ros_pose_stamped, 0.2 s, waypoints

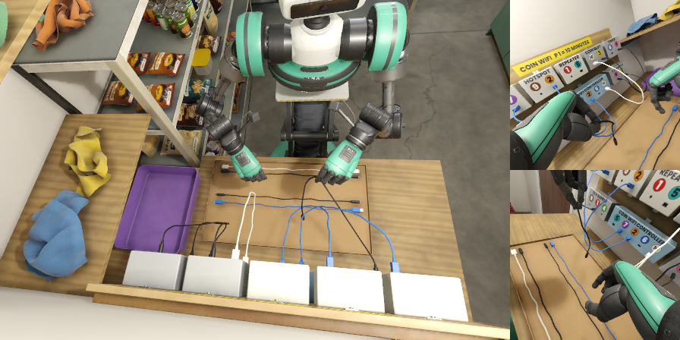R 405 -168 202, -14 22 -97, 87 50 -1, 15, tips 15 26 124, 15 68 126, 7 44 74, -10 40 67, -22 39 60. L 464 17 295, 21 -41 -89, -83 40 -38, 0, tips 12 -43 124, 16 -52 125, 6 -45 63, -10 -43 56, -22 -42 51. Base. Camera 770 -42 1034, -40 -16 -90, -9 99 -14
right_pose: {position: {x: 0.4054, y: -0.1677, z: 0.2023}, orientation: {x: -0.499, y: -0.857, z: -0.059, w: 0.115}}
right_gripper: {position: 0.0150}
right_thumb: {thumb_x: 0.0146, thumb_y: 0.0259, thumb_z: 0.1240}
right_index: {index_x: 0.0149, index_y: 0.0684, index_z: 0.1258}
right_middle: {middle_x: 0.0065, middle_y: 0.0435, middle_z: 0.0745}
right_ring: {ring_x: -0.0101, ring_y: 0.0399, ring_z: 0.0665}
right_little: {little_x: -0.0215, little_y: 0.0395, little_z: 0.0599}
left_pose: {position: {x: 0.4644, y: 0.0166, z: 0.2953}, orientation: {x: 0.494, y: -0.837, z: 0.237, w: 0.012}}
left_gripper: {position: 0.0000}
left_thumb: {thumb_x: 0.0124, thumb_y: -0.0433, thumb_z: 0.1237}
left_index: {index_x: 0.0165, index_y: -0.0520, index_z: 0.1254}
left_middle: {middle_x: 0.0063, middle_y: -0.0448, middle_z: 0.0630}
left_ring: {ring_x: -0.0098, ring_y: -0.0428, ring_z: 0.0557}
left_little: {little_x: -0.0218, little_y: -0.0419, little_z: 0.0508}
base: {forward: 0.0000, left: 0.0000, turn_left: 0.000}

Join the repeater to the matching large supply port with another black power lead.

right_pose: {position: {x: 0.4043, y: -0.1685, z: 0.2030}, orientation: {x: -0.499, y: -0.857, z: -0.060, w: 0.114}}
right_gripper: {position: 0.0148}
right_thumb: {thumb_x: 0.0147, thumb_y: 0.0256, thumb_z: 0.1241}
right_index: {index_x: 0.0146, index_y: 0.0683, index_z: 0.1259}
right_middle: {middle_x: 0.0064, middle_y: 0.0436, middle_z: 0.0738}
right_ring: {ring_x: -0.0102, ring_y: 0.0400, ring_z: 0.0665}
right_little: {little_x: -0.0213, little_y: 0.0394, little_z: 0.0600}
left_pose: {position: {x: 0.4422, y: 0.0127, z: 0.2994}, orientation: {x: 0.479, y: -0.845, z: 0.237, w: 0.033}}
left_gripper: {position: 0.0003}
left_thumb: {thumb_x: 0.0161, thumb_y: -0.0536, thumb_z: 0.1202}
left_index: {index_x: 0.0182, index_y: -0.0403, index_z: 0.1208}
left_middle: {middle_x: 0.0063, middle_y: -0.0443, middle_z: 0.0632}
left_ring: {ring_x: -0.0102, ring_y: -0.0426, ring_z: 0.0559}
left_little: {little_x: -0.0213, little_y: -0.0413, little_z: 0.0513}
base: {forward: 0.0001, left: -0.0001, turn_left: 0.000}
